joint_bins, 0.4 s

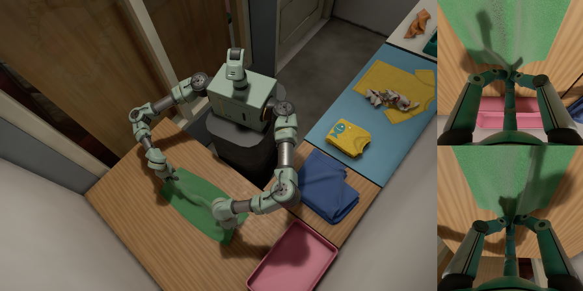R joints 74 45 -82 107 116 -121 139, 471 -258 872, -1 -14 -99, 81 -58 7, 3, tips 0 -7 146, 10 7 145, -7 5 147. L joints 97 29 -116 93 -116 87 -123, 531 191 871, 2 14 -99, -94 -33 -7, 0, tips 0 7 145, 11 -7 144, -3 -2 146. Torso joints 360. Base. Camera 674 439 2204, -32 -35 -88, -50 85 -16

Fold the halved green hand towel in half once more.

147 135 123 153 153 117 153 57 128 128 128 128 128 128 128 128 128 145 139 129 155 131 139 135 52 128 128 128 128 128 128 128 128 128 127 128 128 128
